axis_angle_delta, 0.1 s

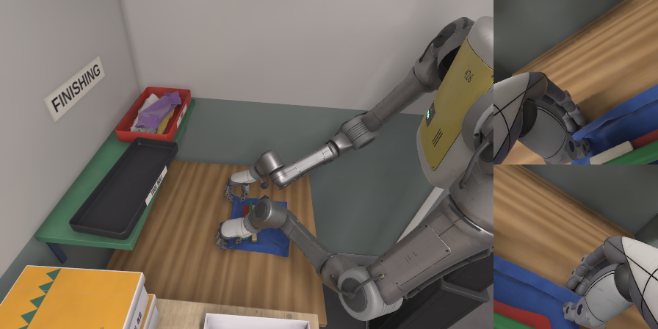R 623 -72 16, 4 10 -99, 99 15 6, 18, tips 16 35 134, 25 69 135, 6 69 135, -12 67 132. L 572 118 17, 6 -5 -100, -94 -33 -5, 20, tips 16 -32 134, 25 -69 135, 7 -68 135, -12 -68 132. Base. Camera 363 647 885, 22 -71 -66, -94 -33 4

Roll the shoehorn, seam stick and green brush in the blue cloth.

right position: -0.2 0.0 -0.1; gripper: 1.5; thumb: 0.0 0.1 0.0; index: 0.0 -0.2 0.0; middle: 0.0 -0.1 0.0; ring: 0.0 -0.3 0.0
left position: -0.2 0.0 -0.3; rotation: 0.26 -0.95 0.16 0.5; gripper: 1.5; thumb: 0.0 -0.3 0.0; index: 0.0 0.3 0.0; middle: 0.0 0.2 0.0; ring: 0.0 0.1 0.0
base: 0.0 0.0 0.0
